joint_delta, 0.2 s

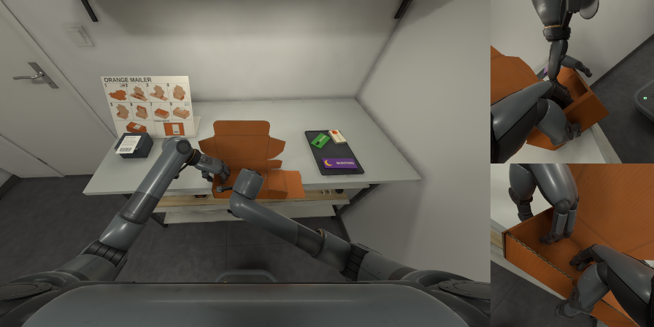R joints 16 19 -57 111 -5 -89 65, 450 3 843, -10 0 -100, 99 -3 -10, 79, tips 17 -2 124, 28 94 125, 6 94 124, -17 95 121. L joints 15 27 -18 105 69 -86 -57, 488 115 862, 0 -10 -99, 1 99 -10, 22, tips 17 -28 122, 25 -64 123, 6 -68 123, -15 -70 121. Torso joints 697. Base. Head 0 52. Camera 121 1 1445, 62 0 -79, 0 -100 0

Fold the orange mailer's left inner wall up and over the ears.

R502498506486526504489502t500500500i500501500m500503501r500500500 L511498477489477503512478t502479494i499506499m500504500r500503499 T499 B500500500 E500500
